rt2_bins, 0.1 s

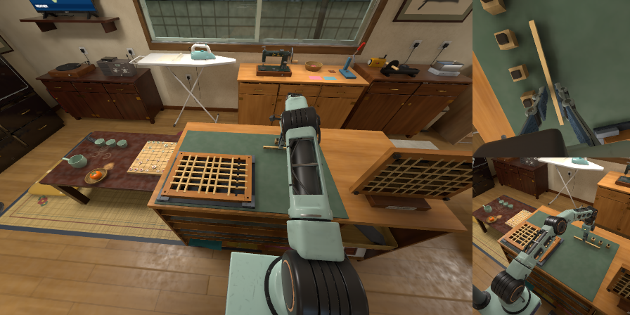R 713 -65 49, 0 0 -100, -100 -1 0, 20. Base. Head 5 48. Camera -1 142 695, 67 6 -74, 9 -100 0

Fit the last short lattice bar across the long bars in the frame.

0 128 128 125 128 128 128 218 128 128 128 128 128
